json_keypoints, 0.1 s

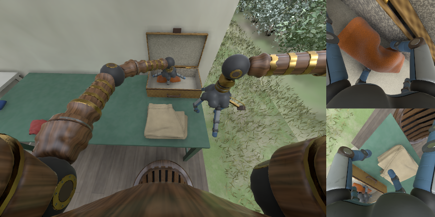R 437 -246 1037, 1 0 -100, 1 100 0, 77, tips 0 -48 179, 146 0 158, 0 49 179, -146 0 157. L 941 -53 840, 48 -4 -88, 87 -8 48, 72, tips 0 50 178, 146 0 157, 1 -42 176, -146 0 157. Base. Head 0 56. Camera 107 -2 1552, 55 0 -83, 1 -100 0
{"right": {"points": [436.5, -246.9, 1156.8, 437.1, -295.1, 1036.6, 437.8, -197.7, 1037.0], "thumb": [0.0, -48.3, 178.9], "index": [146.1, 0.0, 157.6], "middle": [-0.2, 48.7, 179.1], "ring": [-145.5, -0.2, 157.5]}, "left": {"points": [883.3, -47.8, 945.5, 980.6, -56.8, 862.1, 900.6, -49.1, 818.2], "thumb": [0.0, 49.6, 177.5], "index": [146.3, -0.1, 157.4], "middle": [0.9, -41.6, 176.5], "ring": [-146.3, 0.0, 157.2]}, "base": [0.0, 0.0, 0.000], "head": [0.005, 0.979]}

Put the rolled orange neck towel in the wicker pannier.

{"right": {"points": [437.0, -247.0, 1156.6, 437.5, -295.3, 1036.4, 438.2, -197.8, 1036.7], "thumb": [0.0, -47.7, 178.7], "index": [145.3, 0.0, 158.1], "middle": [-0.2, 48.5, 179.2], "ring": [-145.3, -0.2, 157.7]}, "left": {"points": [882.9, -47.8, 945.8, 996.4, -58.3, 871.0, 883.0, -47.4, 809.5], "thumb": [0.0, 65.1, 178.1], "index": [146.2, -0.1, 157.6], "middle": [-1.1, -65.7, 178.0], "ring": [-146.1, 0.0, 157.5]}, "base": [0.1, -0.1, 0.000]}
